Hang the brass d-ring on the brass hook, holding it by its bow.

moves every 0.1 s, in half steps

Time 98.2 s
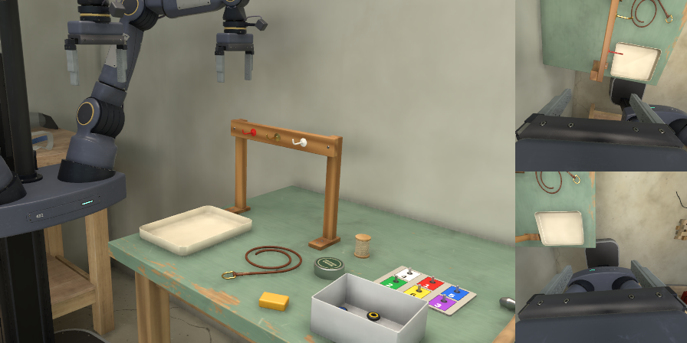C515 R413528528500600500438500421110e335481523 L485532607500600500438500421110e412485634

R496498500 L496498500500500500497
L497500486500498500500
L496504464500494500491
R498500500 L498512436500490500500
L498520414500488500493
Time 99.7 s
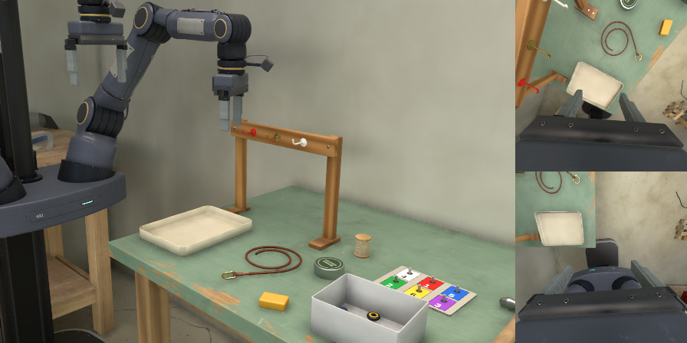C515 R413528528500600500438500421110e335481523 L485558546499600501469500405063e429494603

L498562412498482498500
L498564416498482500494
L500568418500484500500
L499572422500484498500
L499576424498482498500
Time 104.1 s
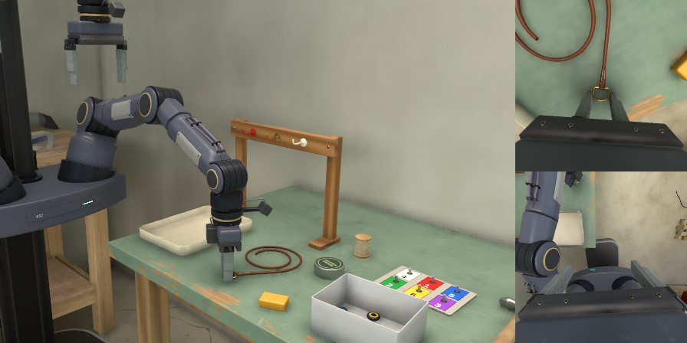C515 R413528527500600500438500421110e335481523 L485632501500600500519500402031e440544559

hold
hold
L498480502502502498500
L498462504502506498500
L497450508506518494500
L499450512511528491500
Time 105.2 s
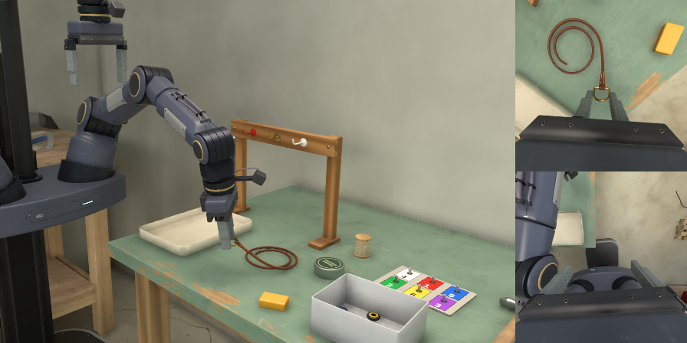C515 R413528527500600500438500421110e335481523 L486612506514598513482516403031e434531559

L504450528519534493500
L504452532521534493500
L504452532520532495500
L506452534522532496500
L506454536522532496500
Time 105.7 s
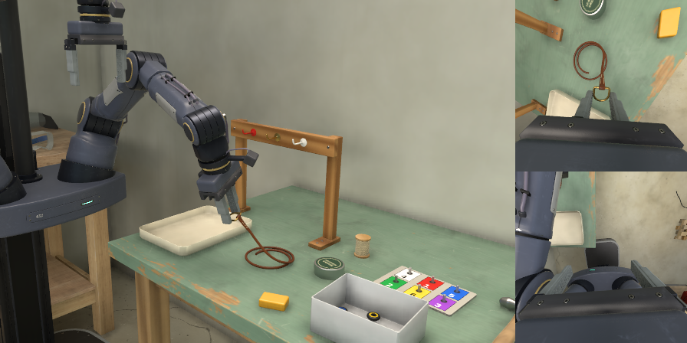C515 R413528527500600500438500421110e335481523 L488600514524594525455534417031e430522561

L505456538522532498500
L505456538524532500500
L507458541524532500500
L507460541524530500500
L507460541526530500500
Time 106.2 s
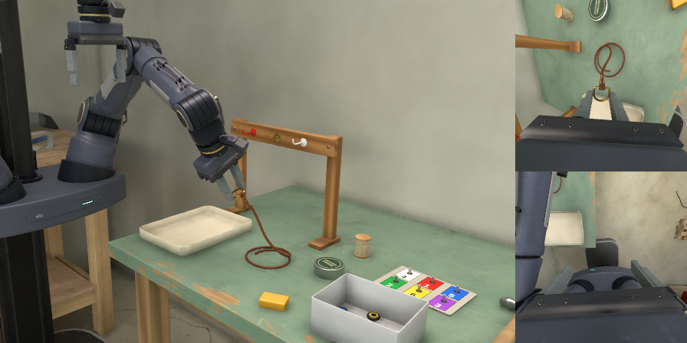C515 R413528527500600500438500421110e335481523 L490589524535587536435550443031e427514565

L505462542526530500500
L507462545528528502500
L507464543528528502500
L509466541528526504500
L509466543528526504500
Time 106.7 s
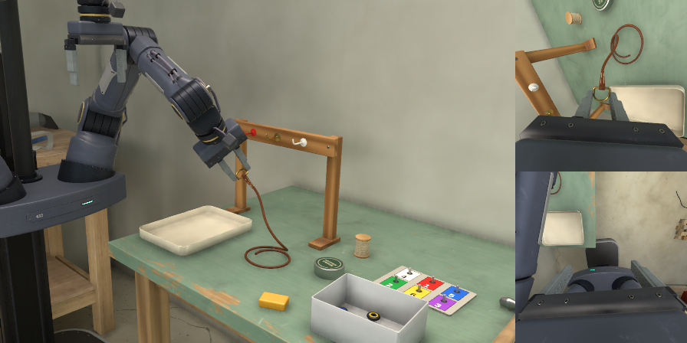C515 R413528527500600500438500421110e335481523 L492580535544577546423559475031e424508569

L509470543530526504500
L507470541530526504500
L507470541532524506500
L509470541532524506500
L509476539532522506500
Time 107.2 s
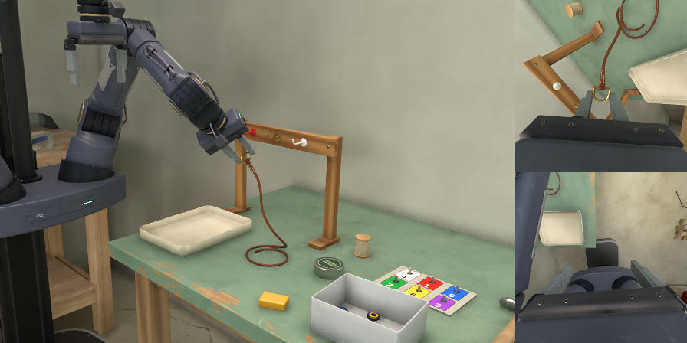C515 R413528527500600500438500421110e335481523 L495572546552566554418556510031e422503573

L507476539532522506500
L508478537532520508500
L510480535534520508500
L510482533536520508500
L508482529534518508500
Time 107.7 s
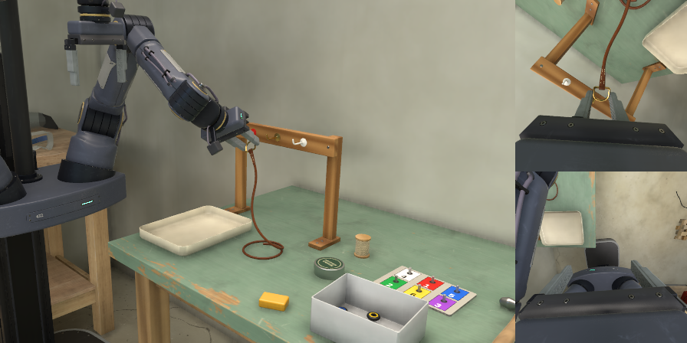C515 R413528527500600500438500421110e335481523 L498567555559552562419542541031e421501575

L508484527534516508500
L508486527535516510500
L508488523535514510500
L507490521535514510500
L507492517533512510500
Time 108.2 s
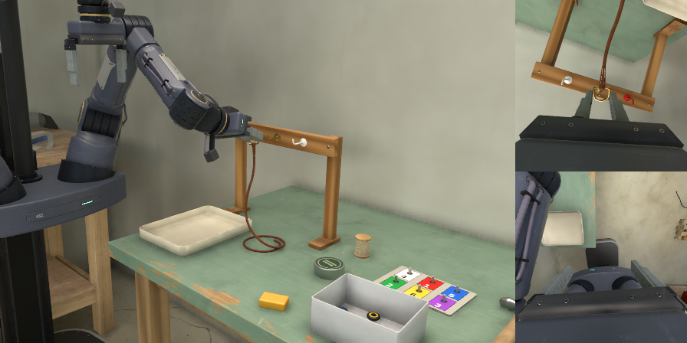C515 R413528527500600500438500421110e335481523 L501564561564537567424518562031e421501574

L507494515531510510500
L505496510526508508500
L502498506518506505500
L500498502510504503500
hold
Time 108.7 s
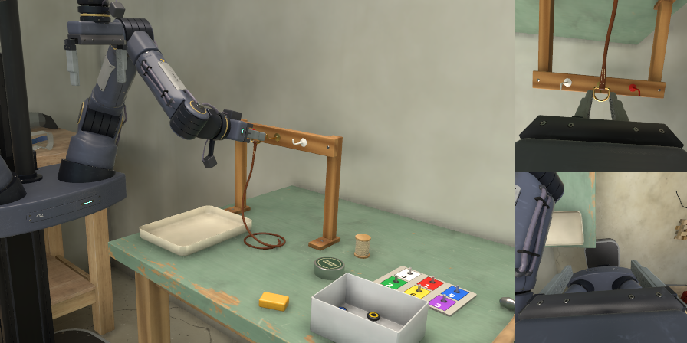C515 R413528527500600500438500421110e335481523 L502563563566528569428500569031e421503572

hold
L505498510
L513500519
L522500526
L524502528
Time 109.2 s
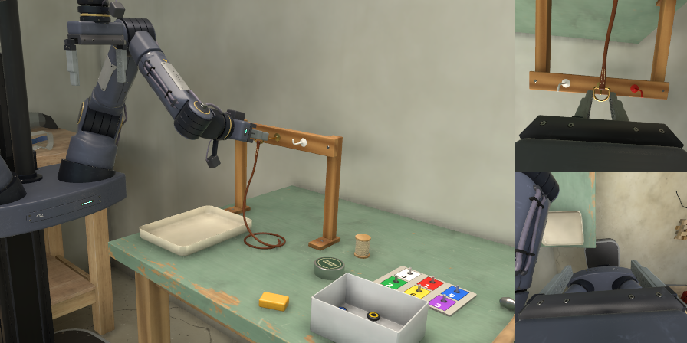C515 R413528528500600500438500421110e335481523 L504563565567528569428499569031e422503573

L522502528e519502513
L518504523
L515506519
L511506515
L509508513
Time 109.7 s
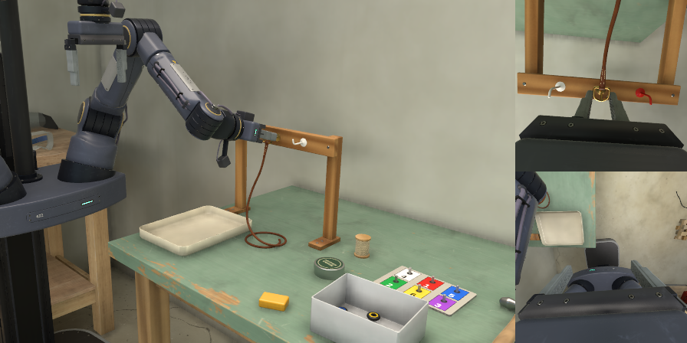C515 R413528528500600500438500421110e335481523 L510565571567527569428500569031e425503576

L507510511
L505510508
L502508506
L500504502
hold
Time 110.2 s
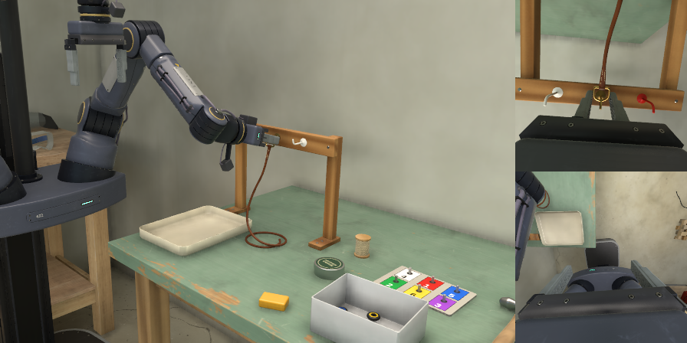C515 R413528528500600500438500421110e335481523 L512568573567527569428499569031e427504575

hold
L498498502
L498498502500500500527
hold
hold
hold
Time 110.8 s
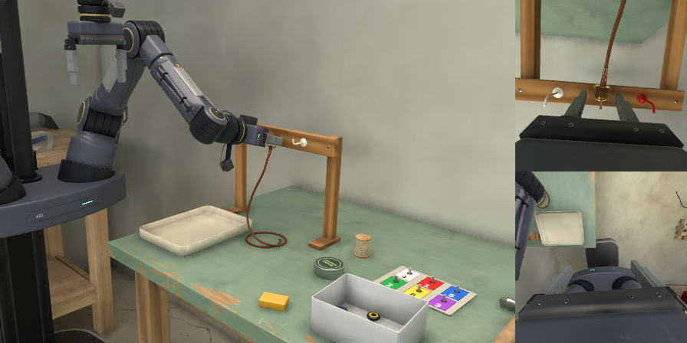C515 R413528528500600500438500421110e335481523 L512568573567528569428499569058e427504575

hold
hold
L496498500
L489496491
L479492481
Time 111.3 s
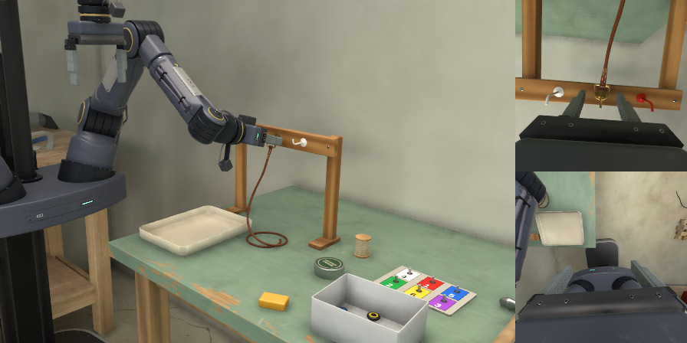C515 R413528528500600500438500421110e335481523 L510567572567528569428499569058e426504575

L464486463
L451480451
L444478446
L445480448
L455484457
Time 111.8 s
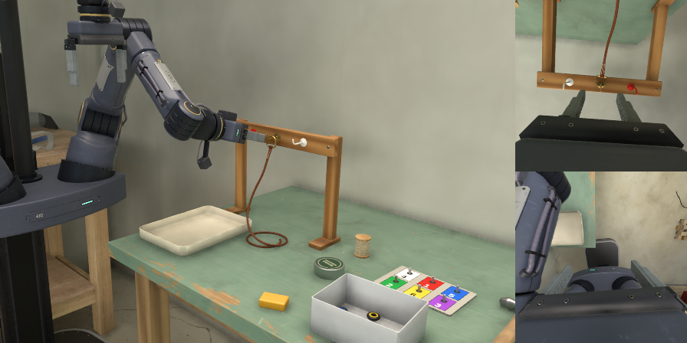C515 R413528528500600500438500421110e335481523 L498563559567528569428500570058e420503571

L468488470
L483494487
hold
hold
L500498502
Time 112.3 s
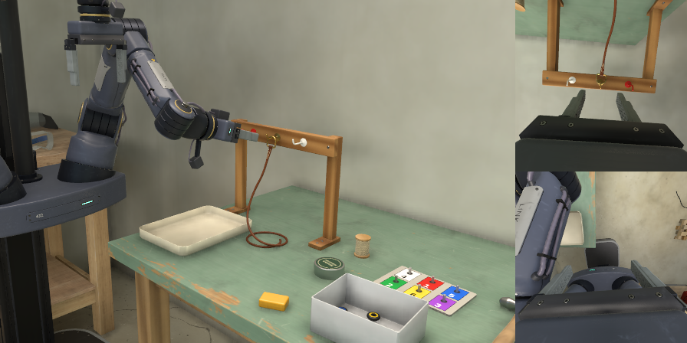C515 R413528527500600500438500421110e335481523 L495562556567528569428499569058e418503569

hold
hold
hold
hold
hold
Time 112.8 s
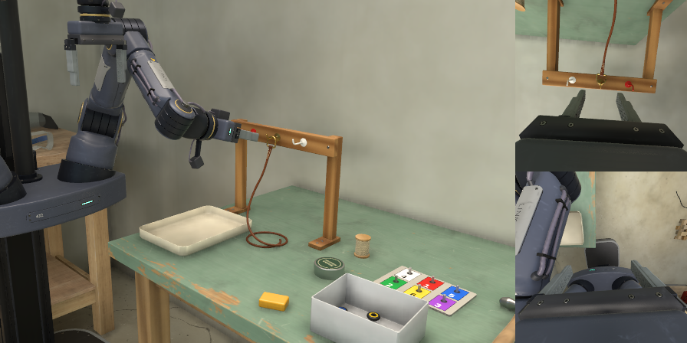C515 R413528527500600500438500421110e335481523 L495562556567527569428499569058e418503569

done
